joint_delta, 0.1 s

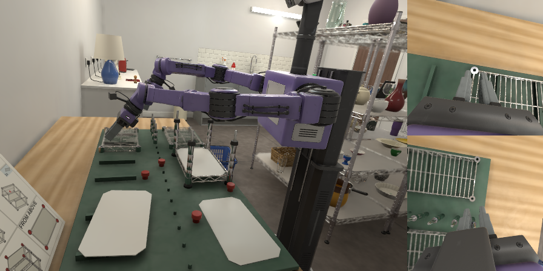R joints 97 41 87 79 -72 -85 31, 670 -218 141, 39 8 -91, 50 -85 14, 20. L joints 87 1 87 43 -102 -77 -94, 753 54 78, 60 14 -79, 23 -97 0, 20. Torso joints 673. Base. Camera 472 954 407, -8 -95 -32, -99 5 10

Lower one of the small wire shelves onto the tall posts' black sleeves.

R463424489381459590546500 L499501499500498503500500 B500500500
